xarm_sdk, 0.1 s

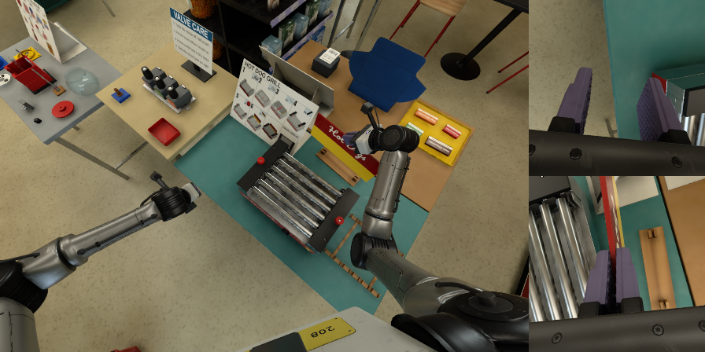R 490 -412 320, 59 28 -76, 42 -91 0, 5. L 479 176 249, 40 -5 -91, 29 -94 18, 45. Base. Head -17 69. Camera 213 -16 942, 34 -11 -93, -29 -96 0
right.set_servo_cartesian([490.0, -412.1, 320.3, 179.9, -40.9, 25.1])
right.set_gripper_position(43)
left.set_servo_cartesian([478.7, 176.2, 249.1, 168.7, -21.4, 21.5])
left.set_gripper_position(409)
base.move(0.0, 0.0, 0.0)
head.move(-17.1, 68.8)

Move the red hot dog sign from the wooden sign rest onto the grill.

right.set_servo_cartesian([479.5, -356.4, 320.4, 179.9, -40.9, 24.4])
right.set_gripper_position(0)
left.set_servo_cartesian([478.7, 176.2, 249.6, 168.7, -21.4, 21.5])
base.move(0.1, -0.1, 0.0)
